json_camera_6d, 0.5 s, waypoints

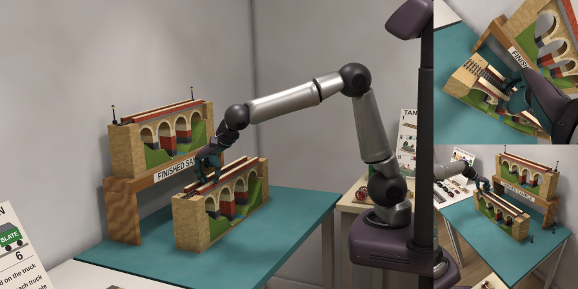R -20 108 1517, 12 92 38, -86 -9 50, 25, tips 15 28 125, 24 69 126, 6 67 126, -10 40 62, -22 40 56. Camera 643, -6 -97 -23
{"arm": {"position": [-0.020, 0.108, 1.517], "rotation": [-0.490, 0.386, -0.782, -0.863, -0.087, 0.498], "gripper": 0.025, "thumb": [0.015, 0.028, 0.125], "index": [0.024, 0.069, 0.126], "middle": [0.006, 0.067, 0.126], "ring": [-0.010, 0.040, 0.062], "little": [-0.022, 0.040, 0.056]}}

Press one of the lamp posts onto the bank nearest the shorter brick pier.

{"arm": {"position": [0.043, 0.048, 1.692], "rotation": [-0.478, 0.337, -0.811, -0.873, -0.075, 0.483], "gripper": 0.028, "thumb": [0.015, 0.026, 0.125], "index": [0.024, 0.069, 0.125], "middle": [0.007, 0.069, 0.125], "ring": [-0.010, 0.040, 0.066], "little": [-0.021, 0.039, 0.059]}}
